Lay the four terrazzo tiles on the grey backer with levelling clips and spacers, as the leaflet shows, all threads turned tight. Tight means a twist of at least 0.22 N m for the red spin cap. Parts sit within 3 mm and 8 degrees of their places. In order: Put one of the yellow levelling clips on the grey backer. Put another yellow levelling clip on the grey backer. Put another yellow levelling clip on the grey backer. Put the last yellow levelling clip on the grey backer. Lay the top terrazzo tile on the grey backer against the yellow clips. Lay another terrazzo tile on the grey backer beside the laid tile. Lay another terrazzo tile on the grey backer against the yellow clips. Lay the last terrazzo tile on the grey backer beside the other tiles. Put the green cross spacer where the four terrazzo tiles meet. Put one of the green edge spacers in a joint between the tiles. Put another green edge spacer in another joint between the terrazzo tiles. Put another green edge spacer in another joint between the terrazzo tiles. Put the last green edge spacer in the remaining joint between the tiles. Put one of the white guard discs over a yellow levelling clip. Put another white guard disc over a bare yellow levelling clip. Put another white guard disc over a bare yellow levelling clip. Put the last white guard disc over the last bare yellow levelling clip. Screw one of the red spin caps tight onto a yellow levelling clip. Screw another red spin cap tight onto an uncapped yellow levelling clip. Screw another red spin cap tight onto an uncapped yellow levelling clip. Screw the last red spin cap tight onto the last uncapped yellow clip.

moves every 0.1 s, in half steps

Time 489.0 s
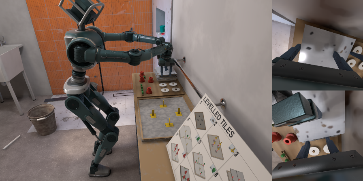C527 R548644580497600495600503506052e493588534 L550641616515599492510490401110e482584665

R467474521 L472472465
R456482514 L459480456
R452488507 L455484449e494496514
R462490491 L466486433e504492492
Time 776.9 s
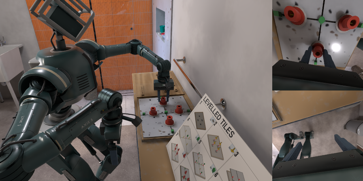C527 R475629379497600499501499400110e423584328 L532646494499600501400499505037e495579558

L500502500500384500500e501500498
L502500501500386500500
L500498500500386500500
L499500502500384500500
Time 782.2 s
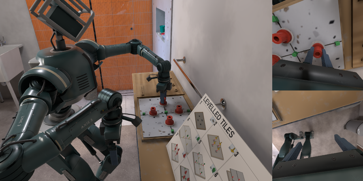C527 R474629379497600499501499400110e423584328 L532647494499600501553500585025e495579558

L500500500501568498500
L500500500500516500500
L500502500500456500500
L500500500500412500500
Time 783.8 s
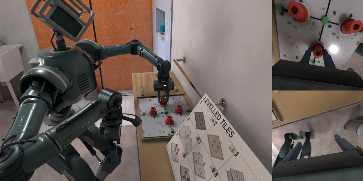C527 R474629379497600499501499400110e423585328 L532647494499600501400499494037e495579558

L500500500500386500500
L500500500500386500500
L500500500500386500500
L500500500500384500500e501500498
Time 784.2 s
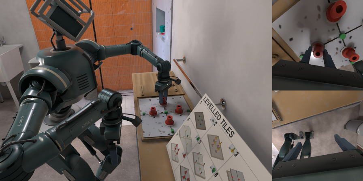C527 R474629379497600499501499400110e423584328 L532647494499600501445501417037e495580558

L500500500500384500500
L500500500500386500500
L500500500500386500500e500500500
L500500500500386500500
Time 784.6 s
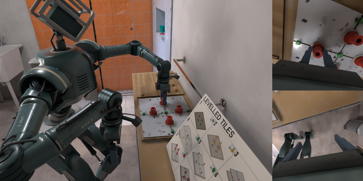C527 R474629379497600499501499400110e423585328 L532647495499600502524502403037e495580558

L500500500500384500500
L500500500500384500500e499502502
L500500500498386499500
L500500500498386499500
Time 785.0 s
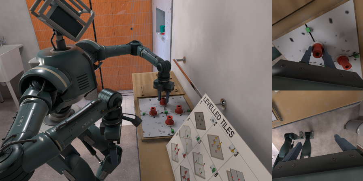C527 R475629379497600499501499400110e423584328 L532647494499600501588501452037e495581558

L499502502500384500500e500500500
L500500500500392500480
L501498498500430500500
L500500500500470500500
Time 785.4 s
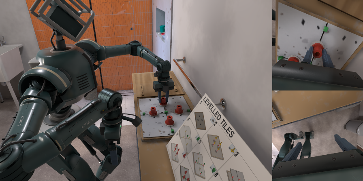C527 R474629379497600499501499400110e423584328 L532647495499600501598501521026e495581558

L500500500
hold
hold
hold
hold
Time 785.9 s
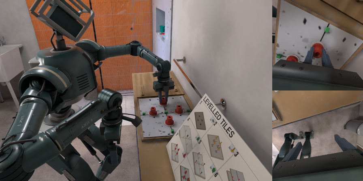C527 R474629379497600499501499400110e423584328 L532647495499600501597501524025e495581558

L500500500500546500500
L500500500500592500500
L500500500500614500500e502496497
L500500500500616500500
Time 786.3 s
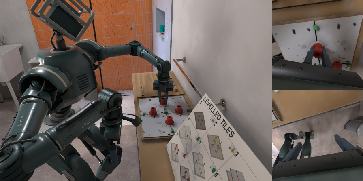C527 R474629379497600499501499400110e423584328 L532647494499600501593501462025e495581558

L500500500500616500500
L500500500500616500500e502496497
L500500500500616500500
L500500500500614500500
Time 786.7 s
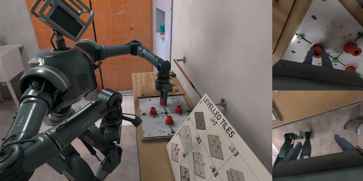C527 R474629379497600499501499400110e423584328 L532647494499600501535501406025e495580558

L499500502500616500500e502496497
L499502502500616500500
L499502502501616498500
L499502502503616500500e502496497
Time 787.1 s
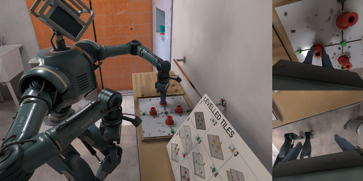C527 R474629379497600499501499400110e423584328 L532647494500600501454500411025e495580558

L500500500503616500500
L500500500502616501500
L500500503500616500500e501496498
L500500503500616500500
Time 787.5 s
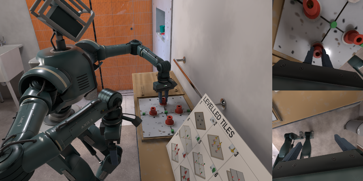C527 R475629379497600499501499400110e423584328 L532647494499600501403499474025e495579558

L500500503501614498500
L500500500503616500500
L500500500502616501500e502494497
L500500500500616500500
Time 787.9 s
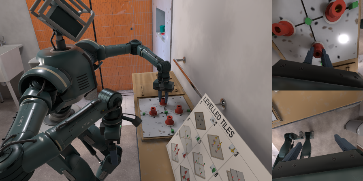C527 R475629379497600499501499400110e423584328 L532647494499600501416498554025e495579557

L502500501500616500500
L502502501500616500500e501498498
L502500501501616498500
L500500500501614498500
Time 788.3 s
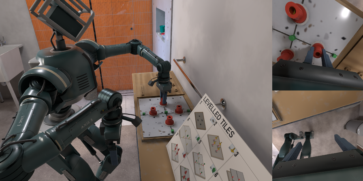C527 R474629379497600499501499400110e423584328 L532647494499600501474498596025e495579557

L500500500500616500500e501498498
L500500500500616500500
L502500501500616500500
L502500501500608500512e501498498
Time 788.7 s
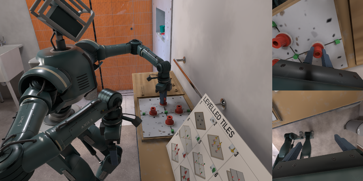C527 R474629379497600499501499400110e423584328 L532647494499600501562500579026e495579557

L500500500500568500500
L500500500500516500500
L500502500500456500500
L500502500500412500500
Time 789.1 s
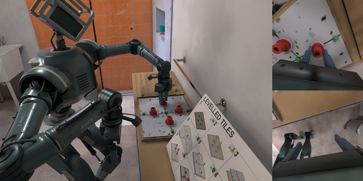C527 R474629379497600499501499400110e423584328 L532647494499600501560500580037e495579557

L499500502500392500500e501500498
L500500500500388500500
L500498500500388500500
L500500500500388500500e501500498
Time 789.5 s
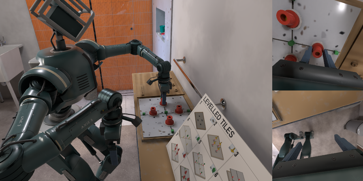C527 R474629379497600499501499400110e423584328 L532647495499600501484498599037e495579558

L500500500500388500500
L498500499500388500500
L500500500500388500500e501498498
L500500500501388498500
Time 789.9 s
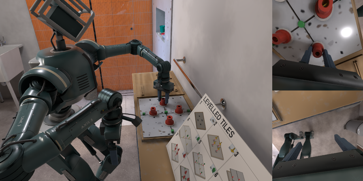C527 R475629379497600499501499400110e423585328 L532648495499600501424498565037e495579558

L500500500500388500500
L498502499500388500500
L500500500500388500500e501500498
L500500500500388500500
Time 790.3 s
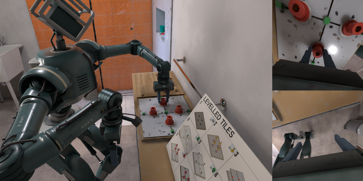C527 R474629379497600499501499400110e423585328 L532648495499600502402499480037e495580558

L500498500500388500500
L500500500500388500500e500500500
L500500500500388500500
L500500500500388500500
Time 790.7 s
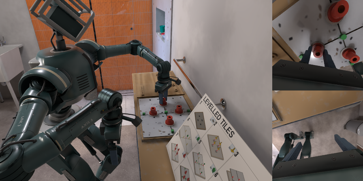C527 R475629379497600499501499400110e423585328 L532647494499600502447501415037e495580558

L500500500500386500500
L500500500500388500500e501498498
L500500500500388500500
L500500500498396499480
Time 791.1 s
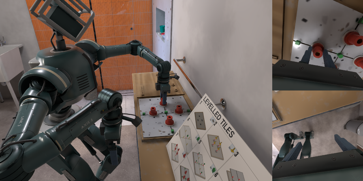C527 R474629379497600499501499400110e423585328 L532647494499600502525502403037e495580558

L500502500500430500500
L500500500500470500500
hold
hold
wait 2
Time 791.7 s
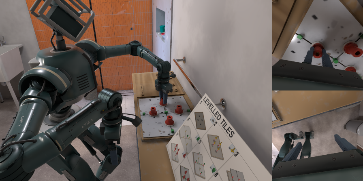C527 R474629379497600499501499400110e423585328 L532647494499600501545502411027e495581558

L500500500500542500500
L500500500500582500500e501496498
L500500500500602500500
L500500500500602500500
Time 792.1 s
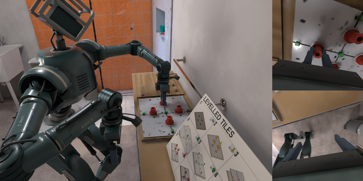C527 R475629379497600499501499400110e423584328 L532648494499600501500501400027e495580558

L500500500500604500500e502496497
L499500502500604500500
L499500502500604500500
L500500503502604501500e502496497
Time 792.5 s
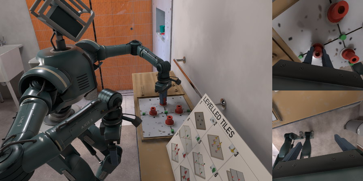C527 R474629379497600499501499400110e423584328 L532648494499600501432500427027e495580558

L500500503503604500500
L500500500501604498500
L500500500500604500500e501496498
L500500500502604501500
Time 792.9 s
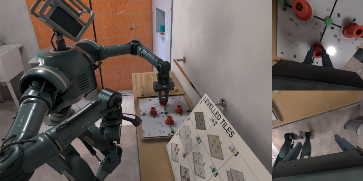C527 R474629379497600499501499400110e423584328 L532648494499600501400499493027e495580558

L500500500500604500500
L500500503500598500500
L500500503501576498500e501496498
L500500503501552498500
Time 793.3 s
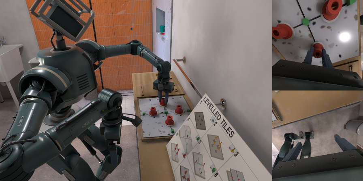C527 R475629379497600499501499400110e423584328 L532648494499600501417499556027e495579558

L500500500500540500500
L500500500500536500500
L500500500500536500500
L500500500500536500500
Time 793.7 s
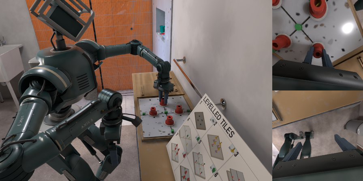C527 R474629379497600499501499400110e423584328 L532648494499600501436499577027e495579558

L502500501500536500500
L502500501501536498500
L500500500501536498500e502494497
L500500500501536498500
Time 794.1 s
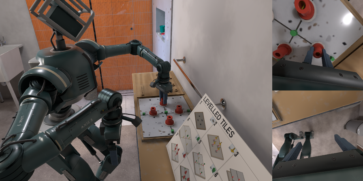C527 R474629379497600499501499400110e423584328 L532648494499600501458499591027e495579558

L500500500500536500500
L502500501500536500500
L502500501500536500500
L502500501500536500500
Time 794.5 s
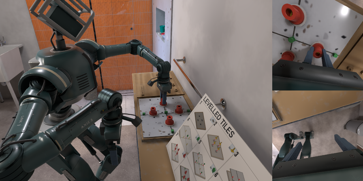C527 R474629379497600499501499400110e423584328 L532648494499600501483499599027e495579558

L502500501501536498500
L502500501501534498500
L502500501500536500500
L500500500500536500500e502494497
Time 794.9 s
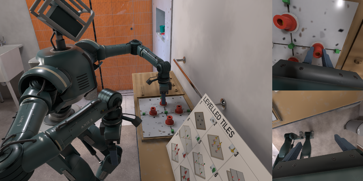C527 R474629379497600499501499400110e423584328 L532648494499600501509499600027e495579558

L500500500500536500500
L500500500500536500500
L500500500500498500500
hold
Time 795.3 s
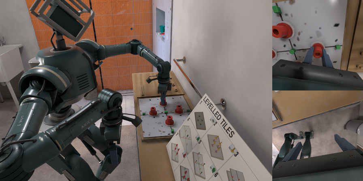C527 R475629379497600499501499400110e423584328 L532648494499600501525499597027e495579557

hold
hold
hold
L500500500500506500500
L500500500500514500500
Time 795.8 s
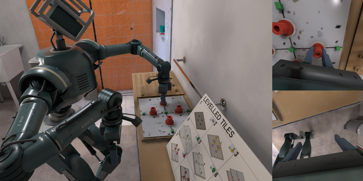C527 R474629379497600499501499400110e423584328 L532648494499600501521499598027e495579557

L500500500500514500500
hold
hold
L500500500500502500513
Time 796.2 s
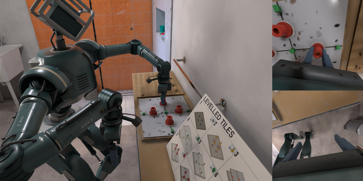C527 R474629379497600499501499400110e423584328 L532648494499600501526499596027e495579557

hold
hold
hold
L500498500
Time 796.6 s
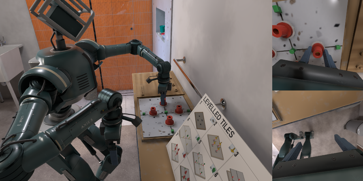C527 R474629379497600499501499400110e423584328 L532648494499600501527499596040e495579557

L500482500
L499464502
L493444507
L481436516
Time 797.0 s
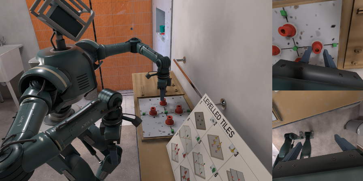C527 R475629379497600499501499400110e423584328 L531639495499600501527499596040e494576559

L463446535500498500500e471472541
L443464553500496500500e453482563
L430480568500494500500e438492574
L423486575499492502500e426498577
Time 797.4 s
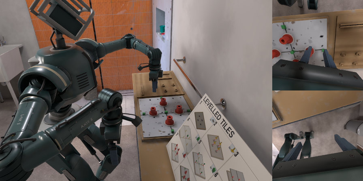C527 R475629379497600499501499400110e423583328 L521632505500600501525499597040e485572571

L421488577500492503500e419502573
L423486575502494501500e413504568
L421488574502494501500e405506563
L421488574500494500500e394506557
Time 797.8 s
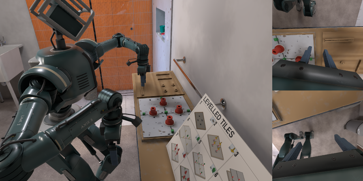C527 R474629379497600499501499400110e423584328 L505630521499600501520499598040e467573585

L426488570500494500500
L435488564500494503500
L451492549500496503500
L467496533
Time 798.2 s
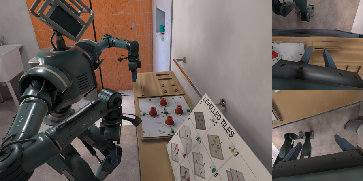C527 R474629379497600499501499400110e423584328 L490627535499600501516500599040e446575593

L482498519
L490498510
L497498505
L499500502
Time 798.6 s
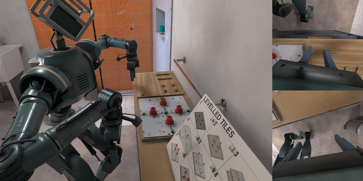C527 R474629379497600499501499400110e423584328 L488627537499600501516499599040e441576594

L500500500500498500500
hold
hold
hold
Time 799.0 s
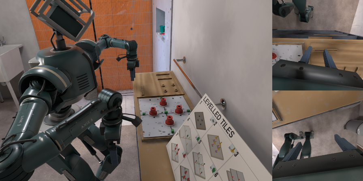C527 R474629379497600499501499400110e423584328 L488627537499600501515499599040e441576594

hold
hold
hold
hold
